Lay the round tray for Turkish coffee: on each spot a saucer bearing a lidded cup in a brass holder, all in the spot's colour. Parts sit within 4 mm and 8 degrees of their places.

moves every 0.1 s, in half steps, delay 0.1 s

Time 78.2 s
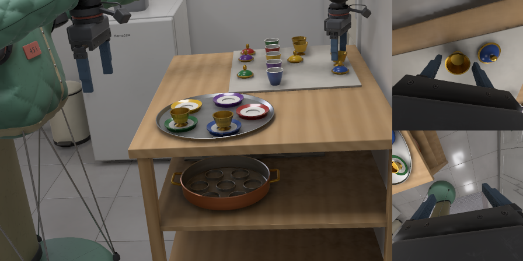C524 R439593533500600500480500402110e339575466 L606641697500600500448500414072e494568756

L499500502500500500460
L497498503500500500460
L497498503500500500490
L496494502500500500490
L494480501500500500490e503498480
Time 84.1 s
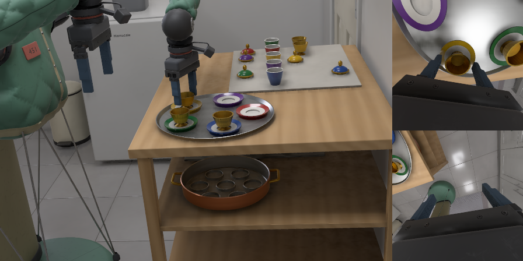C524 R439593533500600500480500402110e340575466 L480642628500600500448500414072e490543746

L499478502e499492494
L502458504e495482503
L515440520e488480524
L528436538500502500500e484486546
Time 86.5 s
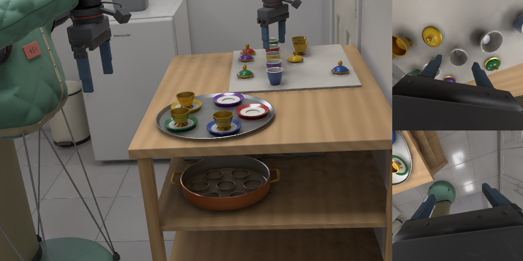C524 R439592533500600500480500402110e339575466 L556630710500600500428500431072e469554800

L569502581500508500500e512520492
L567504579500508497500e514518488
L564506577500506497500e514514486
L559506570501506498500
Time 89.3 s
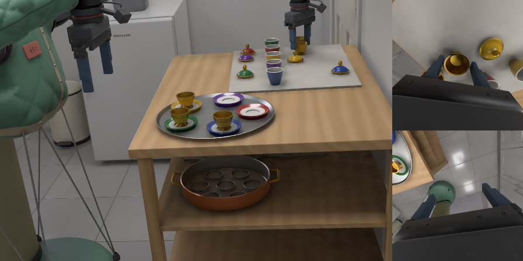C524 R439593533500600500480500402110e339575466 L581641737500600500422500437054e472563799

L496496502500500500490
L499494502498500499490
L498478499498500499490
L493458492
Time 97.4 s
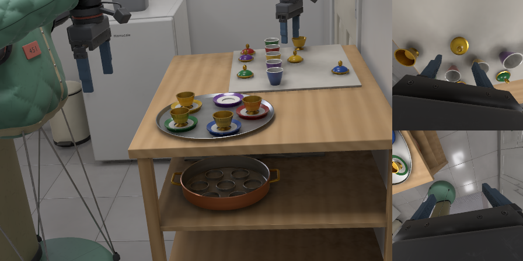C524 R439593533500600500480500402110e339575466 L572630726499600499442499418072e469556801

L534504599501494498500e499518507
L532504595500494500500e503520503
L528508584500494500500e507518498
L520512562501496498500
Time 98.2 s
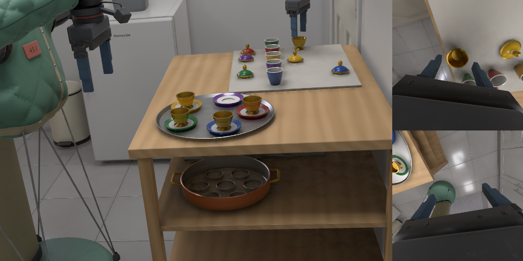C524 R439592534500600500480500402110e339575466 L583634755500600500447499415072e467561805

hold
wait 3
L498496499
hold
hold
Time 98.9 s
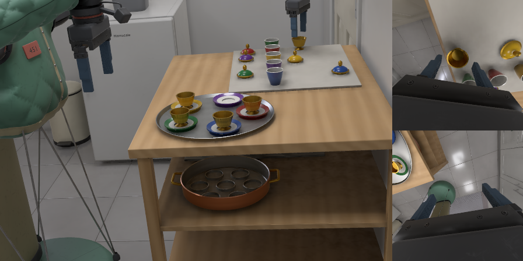C524 R439592533500600500480500402110e339575466 L583634754500600500447500415072e467560805

L497498500
hold
L497506500
L497522500
L499530502
L499526502
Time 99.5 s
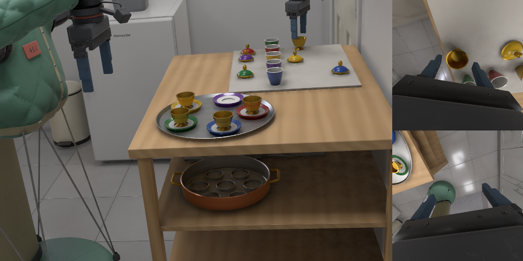C524 R439592533500600500480500402110e339575466 L583637754500600500447500415072e467562805

L497518500
hold
hold
hold
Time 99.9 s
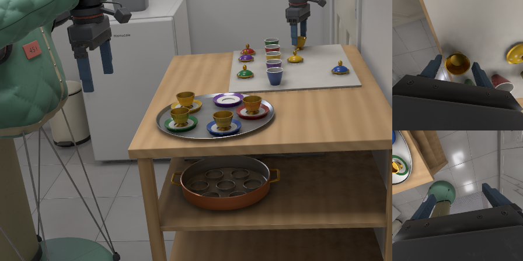C524 R439592533500600500480500402110e339575466 L583641754500600500447500415072e468564805

hold
L499498502500498500460
L499498502500498500460
L499498502500500500460
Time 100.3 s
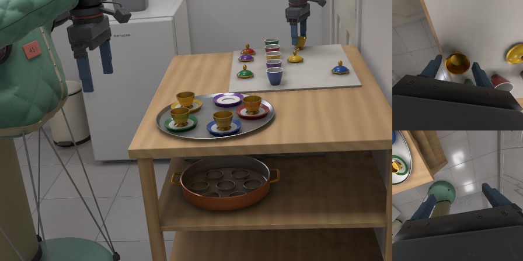C524 R439592533500600500480500402110e339575466 L583641754500600500448500415062e468564805

L497496500500502500460e513498484
L497496500500500500490
L497496500500500500490
L497486500500500500490
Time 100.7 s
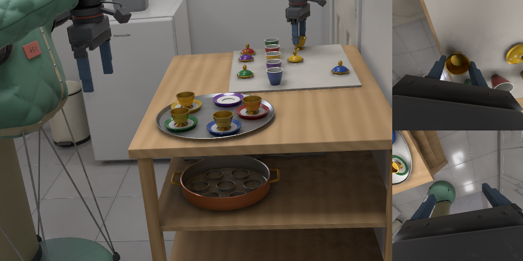C524 R439592533500600500480500402110e339575466 L583641754500600500448500415054e468563804

L497468497
L488448483
L476432463e503476490
L464436440e502470488
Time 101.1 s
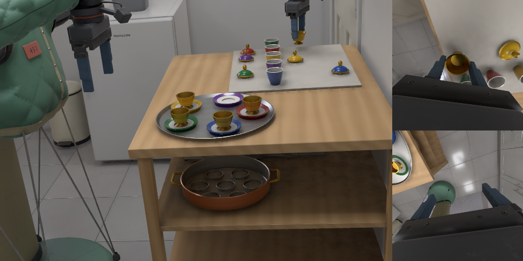C524 R440592534500600500480500402110e339575466 L581634752500600500448500415054e467561805

L451456420e506478487
L445476409e510486485
L444490407e512490482
L446498408e516490477
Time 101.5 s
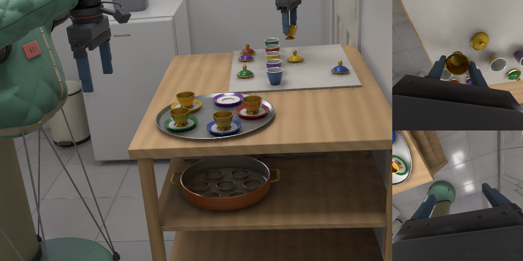C524 R439592533500600500480500402110e339575466 L570625734500600500448500415054e466555805

L446500408e518492474
L443496405e521490471
L443496405e523492468
L443496405e526492464
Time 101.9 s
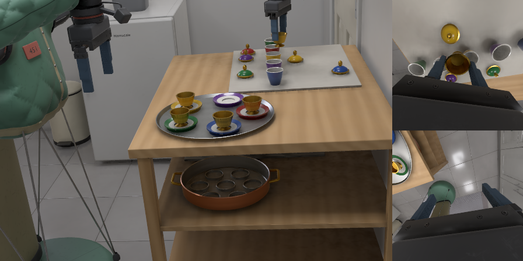C524 R439592533500600500480500402110e339575466 L558626713500600500448500415054e468552801

L444498407e527490460
L444498407e528492459
L443498405e530490453
L445498409e530488450
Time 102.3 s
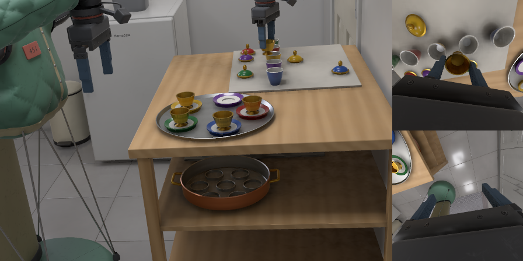C524 R439593533500600500480500402110e339575466 L544626689500600500448500415054e473548792

L445496409e531492448
L445496409e534492442
L445498409e533488437
L445498409e533490434
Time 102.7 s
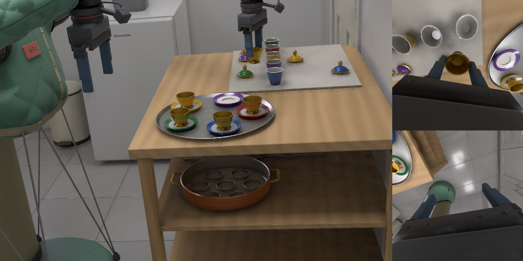C524 R439593533500600500480500402110e339575466 L533626671500600501448500415054e477545784

L446496408e532492431
L444498407e533492427
L443500408498498499500e533494421
L446510413e530496421
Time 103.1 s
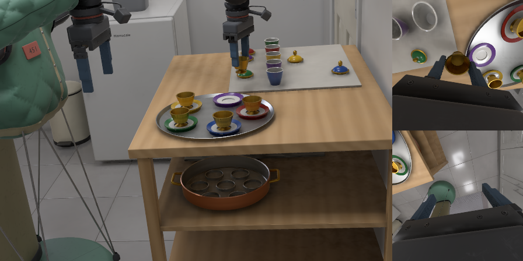C524 R439592533500600500480500402110e340575466 L521626651500600500448500415054e483542770

L450524419
L462532439
L476538466
L490530490
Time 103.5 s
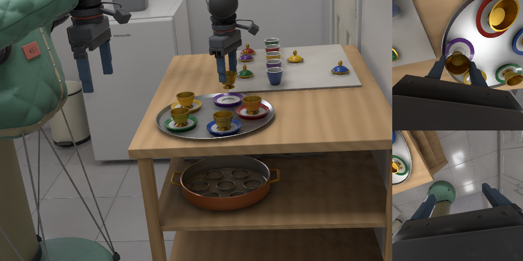C524 R439593533500600500480500402110e340575466 L511632635500600500449500414054e488541756

L496512499
hold
hold
hold
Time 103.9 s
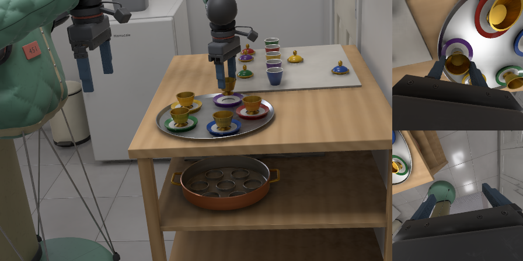C524 R439592533500600500480500402110e340575466 L510635634500600500449500414054e489544754

L499514502
L497528503e510518485
L497530503e510518485
L497520503e508516486
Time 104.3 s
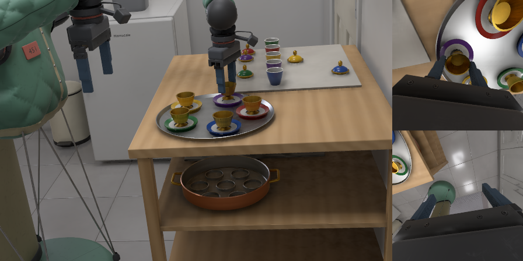C524 R439593533500600500480500402110e340575466 L510639634500600500449500414054e489545753

L497508503
hold
hold
hold
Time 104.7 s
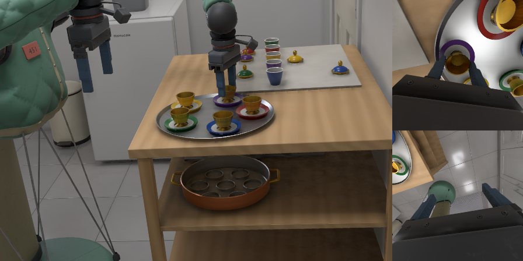C524 R439593533500600500480500402110e340575466 L510641634500600500449500414054e490546753

L499500502500500500518
hold
hold
hold
L499492502
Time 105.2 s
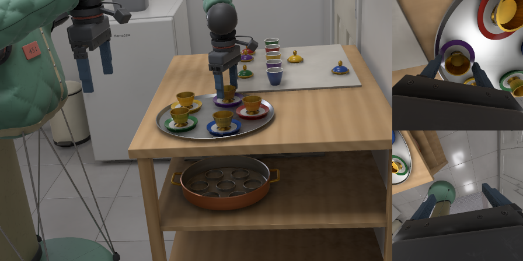C524 R439593533500600500480500402110e340575466 L510642634500600500449500414072e490546753

L499480502
L501464506
L510450513
L524446524e492486509
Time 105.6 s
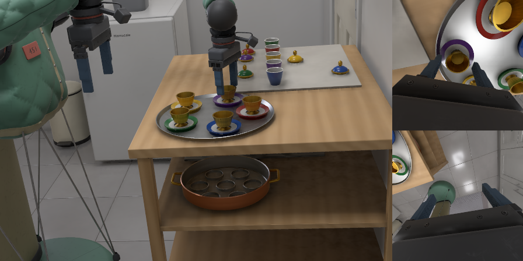C524 R439593533500600500480500402110e340575466 L511638634500600500449500414072e489545754

L547460540e492494519
L566478555e494510526
L574492562e496520530
L574498562e499520520
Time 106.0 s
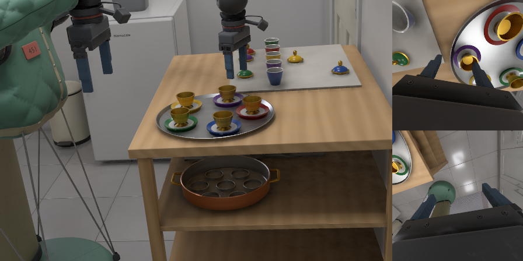C524 R439593533500600500480500402110e340575466 L521630642500600500449500414072e487542760

L575498563e499520520
L569500561e500522516
L568502559e502520510
L561506552
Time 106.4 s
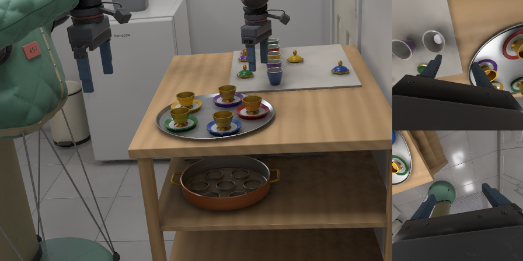C524 R439593533500600500480500402110e340575466 L537630655500600500449500414072e485546767

L546510539
L528514525
L513508513
hold
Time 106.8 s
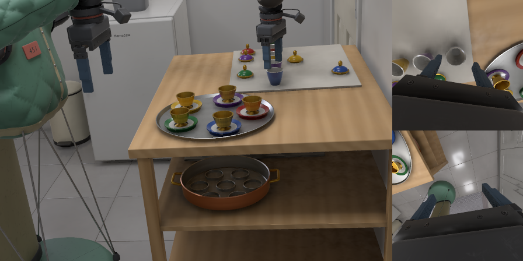C524 R439593533500600500480500402110e339575466 L548633663500600500449500414072e485549770

hold
hold
hold
L500514503500500500497
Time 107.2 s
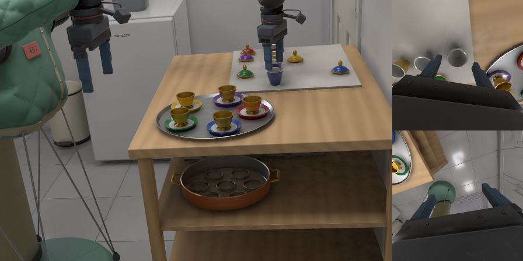C524 R439593533500600500480500402110e339575466 L549633663500600500449500414072e485549770

L499528502
L497530503
L497524503
L497512503
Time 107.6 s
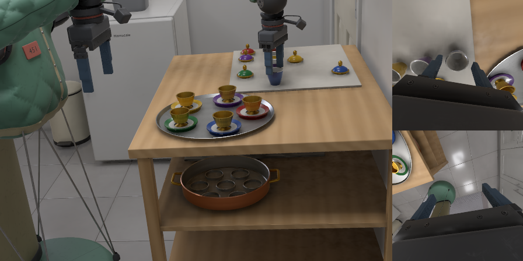C524 R439593533500600500480500402110e340575466 L549638663500600500449500414069e486552770

hold
hold
hold
hold
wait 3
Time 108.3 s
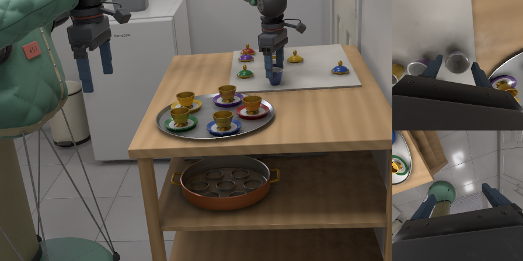C524 R439593533500600500480500402110e339575466 L549640663500600500449500414069e486553770

hold
L499496504500500500460
L499498504500500500460
L499498502500500500460e506502487
L499498502500500500460e507502485
L499498502500500500490e507508488
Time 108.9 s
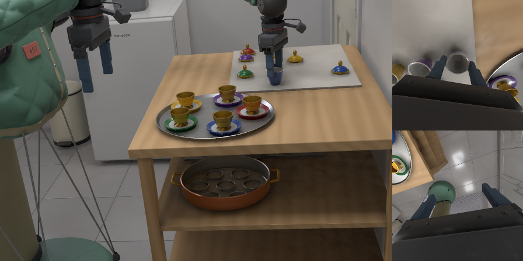C524 R439593533500600500480500402110e339575466 L549640664500600500449500414053e486553770

L497498503500500500490e506508489
L497488503500500500490e506500487
L496470499
L490450487
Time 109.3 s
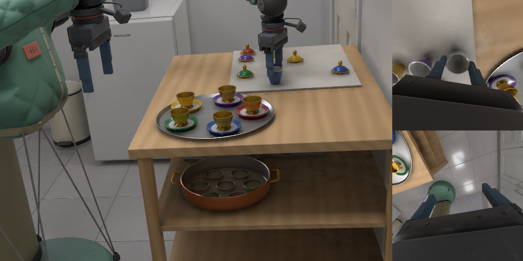C524 R439592533500600500480500402110e340575466 L549638664500600500449500414053e486552770

L479436468
L470438445e509474456
L459454426e515476443
L454474414e520486434
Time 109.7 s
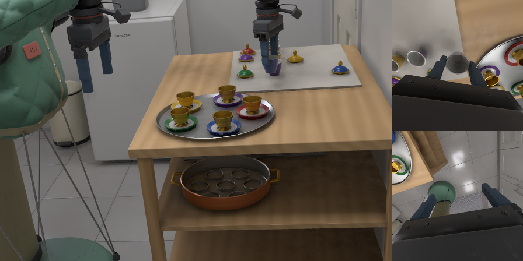C524 R439593533500600500480500402110e339575466 L543626654500600500449500414053e486546766

L453486411e521492429
L450494409e520496427
L450496412e520498424
L449496410e518498420
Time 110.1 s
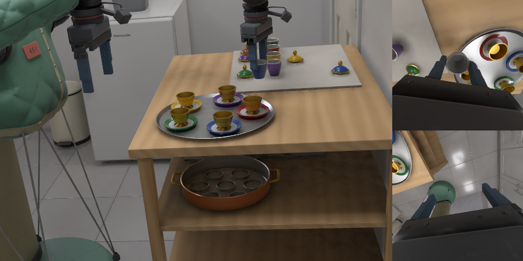C524 R440593533500600500480500402110e340575466 L533624634500600501449500414053e489542752

L449496410e518504417
L449496410e515502414
L450496409e512500412
L450494409e510504411
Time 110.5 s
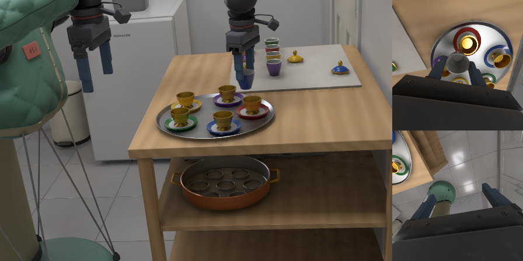C524 R439593533500600500480500402110e340575466 L521624614500600501449501414053e491540736

L449496407e509508409
L450498412e506508410
L454502417e503510413
L460506432e502514424
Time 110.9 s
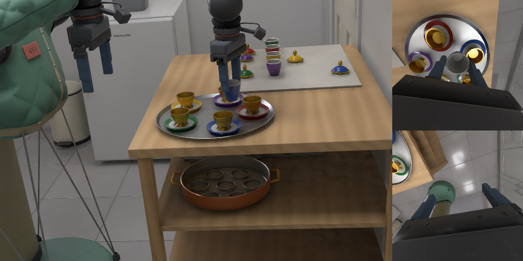C524 R439593533500600500480500402110e340574466 L509624591500600501449501414053e492539713

L472510455e502518443
L484510475e503518461
L492502491
hold
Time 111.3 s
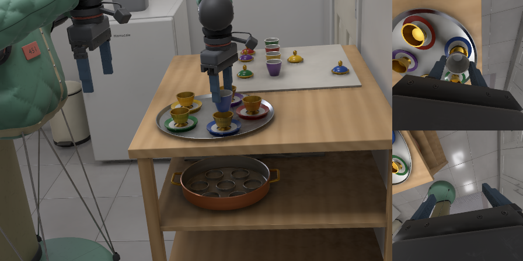C524 R439593533500600500480500402110e340575466 L505627584500600501449500414053e491540707

L497496503
hold
L499506502
L499520502
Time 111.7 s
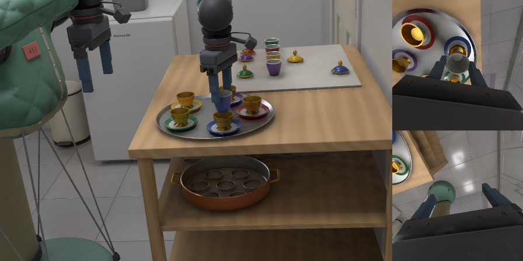C524 R439592533500600500480500402110e340575466 L505627584500600500449500414053e491540707

L497530503
L497530503
L497526503
L497520503
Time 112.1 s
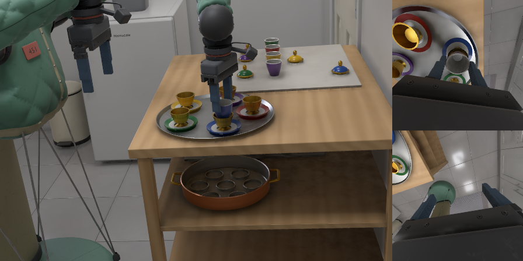C524 R439593533500600500480500402110e340575466 L505634584500600500449500414053e492543706

L499510502
hold
hold
hold
L499500504500500500517
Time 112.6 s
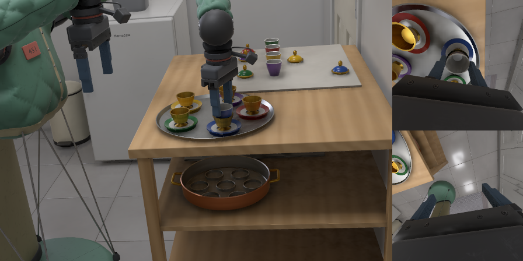C524 R439593533500600500480500402110e340575466 L505636584500600500449500414053e493545705

Le500506490
hold
hold
hold
hold
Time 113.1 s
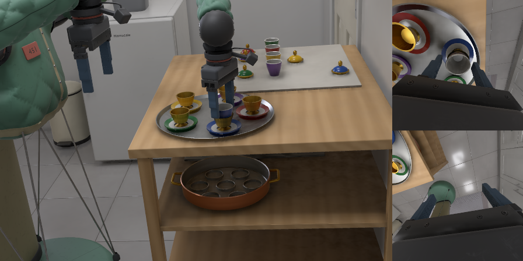C524 R439593533500600500480500402110e340575466 L505636584500600500449500414070e493545705

L499486502
L499468502
L503450512
L509438533e496480525
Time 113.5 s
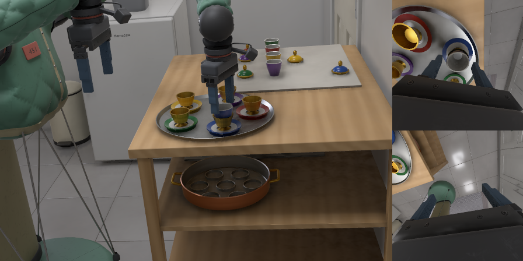C524 R439593533500600500480500402110e340575466 L505632584500600501449500414070e492543706

L521442558e496480546
L533462580e500494564
L539486595e501506572
L541498599e501512575
